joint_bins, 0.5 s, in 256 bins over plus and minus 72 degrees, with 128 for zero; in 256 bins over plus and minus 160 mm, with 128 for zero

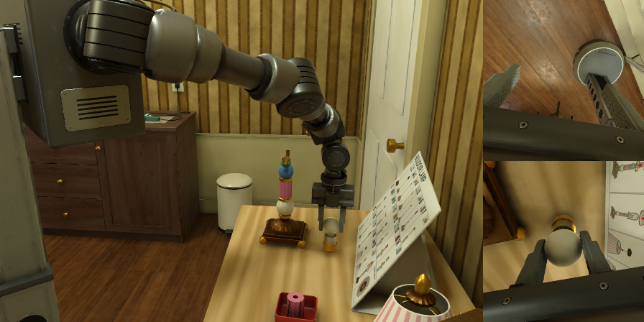R joints 76 5 -129 38 -52 20 -85, 634 -211 836, 0 0 -100, 66 -76 0, 43. L joints 1 133 3 127 -63 35 136, 332 477 1273, 0 0 -100, 0 -100 0, 110. Torso joints 870. Base. Camera -174 -912 1364, 56 77 -31, 81 -59 -1

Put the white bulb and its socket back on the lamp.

136 133 130 143 125 124 126 91 128 128 128 128 128 128 128 255 128 128 128 128
